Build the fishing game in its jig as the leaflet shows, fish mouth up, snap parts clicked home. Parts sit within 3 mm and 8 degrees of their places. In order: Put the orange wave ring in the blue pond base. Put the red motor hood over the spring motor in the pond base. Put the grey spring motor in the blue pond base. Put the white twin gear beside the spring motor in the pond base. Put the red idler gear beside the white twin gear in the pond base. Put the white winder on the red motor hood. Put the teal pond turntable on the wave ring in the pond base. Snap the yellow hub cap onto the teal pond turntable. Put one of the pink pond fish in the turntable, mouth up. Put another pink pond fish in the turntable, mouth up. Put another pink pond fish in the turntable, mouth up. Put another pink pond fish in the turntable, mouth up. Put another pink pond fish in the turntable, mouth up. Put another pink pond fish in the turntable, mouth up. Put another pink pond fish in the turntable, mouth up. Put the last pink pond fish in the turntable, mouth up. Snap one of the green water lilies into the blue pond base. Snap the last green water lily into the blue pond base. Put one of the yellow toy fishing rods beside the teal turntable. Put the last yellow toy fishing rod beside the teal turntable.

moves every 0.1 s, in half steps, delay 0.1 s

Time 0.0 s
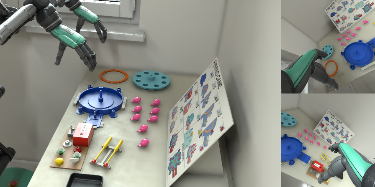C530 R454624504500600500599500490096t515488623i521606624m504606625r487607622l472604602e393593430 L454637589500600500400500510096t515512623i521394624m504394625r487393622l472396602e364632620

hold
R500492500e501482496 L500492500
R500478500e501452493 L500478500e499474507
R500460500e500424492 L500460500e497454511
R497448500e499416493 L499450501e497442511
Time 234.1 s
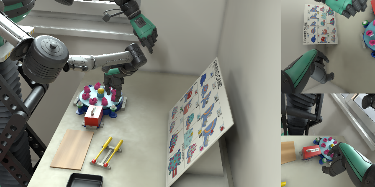C530 R484663520500600499440501580024t515520625i515575626m506544574r490541566l479539560e446594446 L514639576530589535448485584025t515481624i515426626m506456574r490460566l478461560e423600631

B500500517
B500500518
B500500518
B500500518
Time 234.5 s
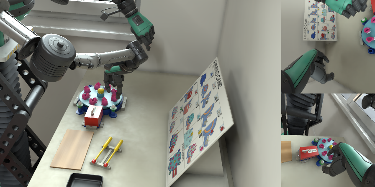C530 R484663525500600499436501577024t515520625i515575626m506544574r490541566l479539560e449594449 L511639582529589536444485582025t515481624i515426626m506456574r490460566l478461560e418600633

B500500518
B500500518
B500500517
B500500516
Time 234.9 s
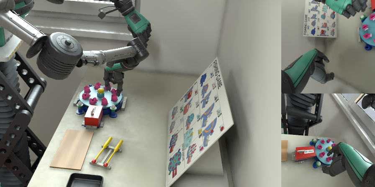C530 R484663530500600499432501573024t515520625i515575626m506544574r490541566l479539560e453594452 L508639589527589538439485578025t515481624i515426626m506456574r490460566l478461560e412600634

B500500516
B500500515
B500500513
B500500511
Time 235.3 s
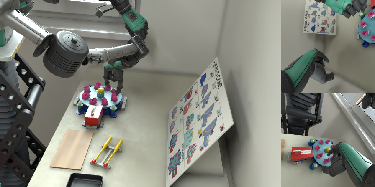C530 R484663534500600499429501570024t515520625i515575626m506544574r490541566l479539560e456594455 L505639595525589539436485575025t515481624i515426626m506456574r490460566l478461560e407600635

B500500509
B500500508
B500500506
B500500504
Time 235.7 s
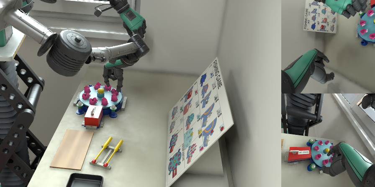C530 R484663537500600499427501568024t515520625i515575626m506544574r490541566l479539560e458594457 L503639597524589539434485574025t515481624i515426626m506456574r490460566l478461560e404600636

B500500502
hold
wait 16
R499498501
R496490504t500495500i500505500
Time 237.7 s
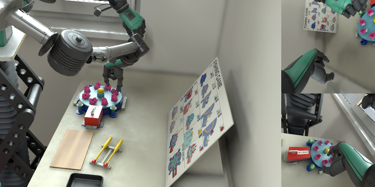C530 R483663537500600499426501568024t515520625i515575626m506544574r490541566l479539560e459594458 L502639598524589540434485573025t515481624i515426626m506456574r490460566l478461560e403600636

R489484511500498500500t500492500i500508500
R473492533500494500500
R454506556501490499500
R447526563501488499500
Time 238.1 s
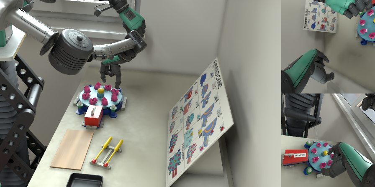C530 R480661542500600499425501566035t515512625i515582626m506544574r490541566l479539560e459594459 L502638598524589540434485573025t515481624i515426626m506456574r490460566l478461560e403600636

R450538557501488499500
R468536538500490500500
R483526520
R494516506501498499500
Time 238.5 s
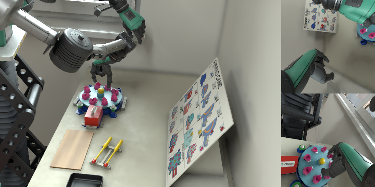C530 R471668552500600499420501560036t515512625i515582626m506544574r490541566l479539560e458598469 L502639598524589540434485573025t515481624i515426626m506456574r490460566l478461560e403600636

R497508500
hold
hold
hold
R500510500t500507500i500496500
